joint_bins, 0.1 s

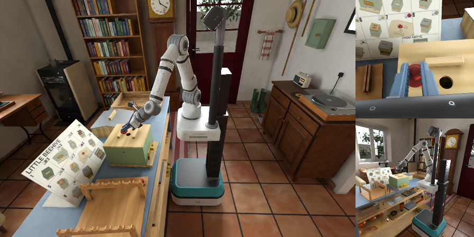R joints -59 18 124 -87 44 -50, 460 356 1089, 81 0 -58, -1 -100 0, 16. Torso joints 545. Base. Camera 105 1107 1647, 5 -83 -55, -100 -3 -4

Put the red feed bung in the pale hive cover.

133 127 136 118 126 138 0 128 128 128 128
